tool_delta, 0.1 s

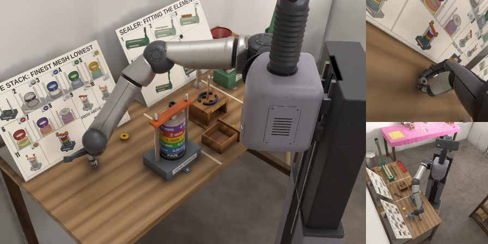R -282 1042 1010, 0 100 0, -29 1 96, 13, tips 13 25 104, 20 51 105, 5 51 105, -8 34 53. Base. Camera 1054, 0 65 76, 100 -1 0

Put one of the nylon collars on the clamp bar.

R500500500500500500487t501512496i499494498m500494498r500500498 B500500500
